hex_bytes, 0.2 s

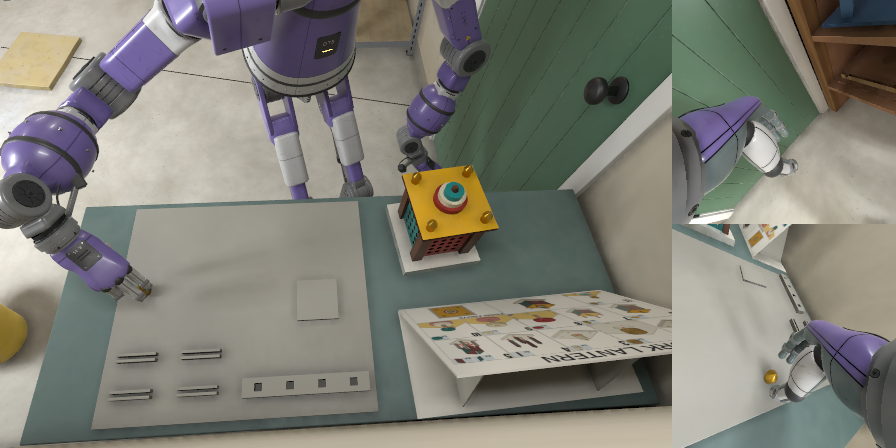R -363 688 240, 0 100 0, 80 0 -60, 46, tips 15 16 124, 24 77 125, 6 77 125, -10 40 66. L 321 1101 722, -8 100 2, -97 -8 24, 40, tips 15 -19 124, 21 -74 125, 4 -74 125, -12 -75 122. Base. Camera 1572, 2 89 46, 100 -2 0

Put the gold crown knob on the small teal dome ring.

7FD8388CC8008008009847FF8388008007E68008007E680180080080080080080080080080094E800800800800800800800800800800800800800800800
